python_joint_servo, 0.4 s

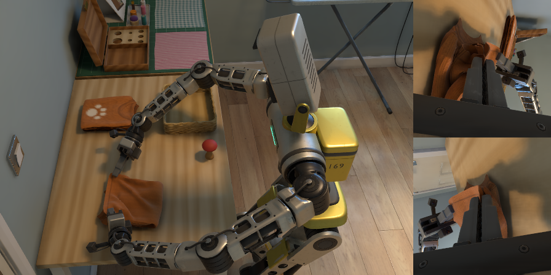R joints 79 36 -108 64 -5 28 -17, 627 -111 42, 45 78 -44, -5 -47 -88, 3. L joints 74 26 -100 46 -5 46 -22, 631 65 52, 29 -90 -33, -5 -36 93, 3. Torso joints 378. Base. Camera 381 918 1271, -5 -69 -72, -100 7 0
right.servo_j([1.378, 0.627, -1.878, 1.117, -0.087, 0.486, -0.304])
right.gripper.move(0.003)
left.servo_j([1.290, 0.445, -1.747, 0.811, -0.087, 0.811, -0.379])
left.gripper.move(0.003)
torso.move(0.378)
base.move(0.000, 0.000, 0.000)

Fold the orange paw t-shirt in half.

right.servo_j([1.406, 0.608, -1.916, 1.141, -0.106, 0.443, -0.272])
right.gripper.move(0.004)
left.servo_j([1.316, 0.466, -1.787, 0.836, -0.128, 0.777, -0.361])
left.gripper.move(0.005)
